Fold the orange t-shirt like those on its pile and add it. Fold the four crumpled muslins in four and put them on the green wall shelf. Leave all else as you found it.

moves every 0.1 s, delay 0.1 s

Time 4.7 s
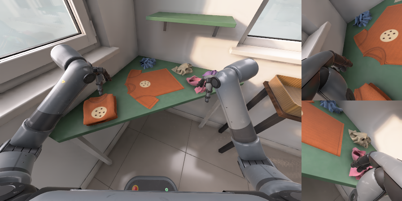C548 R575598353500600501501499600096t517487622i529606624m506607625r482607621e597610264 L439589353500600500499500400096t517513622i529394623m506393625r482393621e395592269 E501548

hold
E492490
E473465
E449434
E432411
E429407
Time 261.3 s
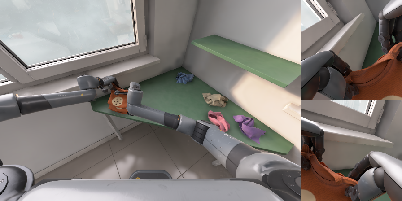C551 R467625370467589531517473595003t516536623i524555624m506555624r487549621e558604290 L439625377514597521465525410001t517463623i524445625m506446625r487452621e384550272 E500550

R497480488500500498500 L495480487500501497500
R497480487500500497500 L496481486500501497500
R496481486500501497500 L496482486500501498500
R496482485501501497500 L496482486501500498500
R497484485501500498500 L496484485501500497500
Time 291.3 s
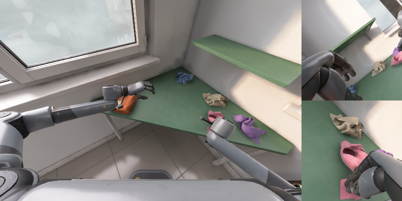C551 R599652317502600502575497566000t515544623i524549625m506549624r487547621e620591219 L499615353563574523430567475041t516482623i526424625m506424624r485424621e392574278 E500550

R496478500505496495500
R496478501504496496500
R497483501503497497500
R498488501502498498500t502499500i500502500m500502500r500504500e504493500
R500494500501499498500
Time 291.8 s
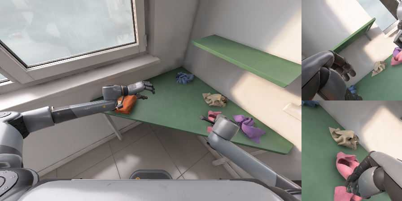C551 R598642318509599509571487570000t515543624i524551625m506549625r487548621e621588217 L499615353563574523430567475041t516482623i526424625m506424624r485424621e392574278 E500550

R500498500t501498500i500501500m500502500
Rt500501499i500499499
Rt500502499
Rt500503499i500498499
Rt500504499i500497499m500499500
R500500500500501501500t500502499i500498500m500500499r500501500
R501500500500503501500t500495500i500504500m500506500r499507500
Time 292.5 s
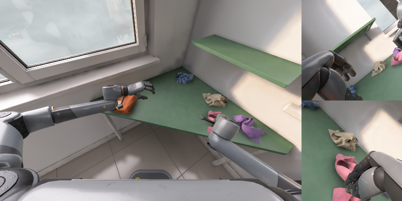C551 R598642318510599509571487570000t516542623i524553625m506551625r487551621e622587218 L499615353563574523430567475041t516482623i526424625m506424624r485424621e392574278 E500550

R502501500499506501500t500486500i501512500m500513500r499513501
R503502500498509501500t500482500i502516500m500517502r499515500
R504503500498511502500m500512500
R505505500498512503500t500493500m500506500r499506499
R505506499498512503500t501498500
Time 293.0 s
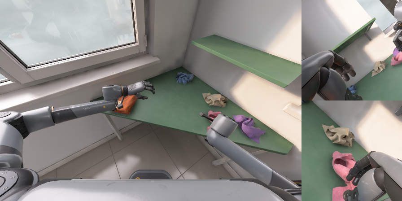C551 R599643318507600506581491558026t516525623i525568625m506568625r486567621e619593220 L499615353563574523430567475041t516482623i526424625m506424624r485424621e392574278 E500550

R505508499498511503500r500501500
R504510500498510503500
R504510500498509503500i500499500
R503512499499508502500e496507505
R502514500499507502500e496506504
